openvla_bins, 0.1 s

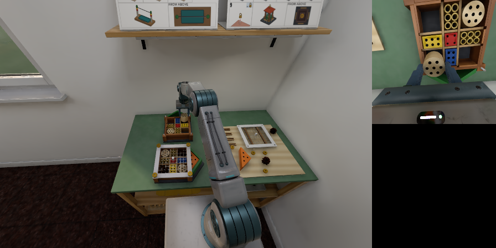R -13 -70 968, 0 70 71, -100 4 -3, 51. Base. Camera 772, 0 -70 -72

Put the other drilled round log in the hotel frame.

128 130 130 128 128 128 96 128 128 128
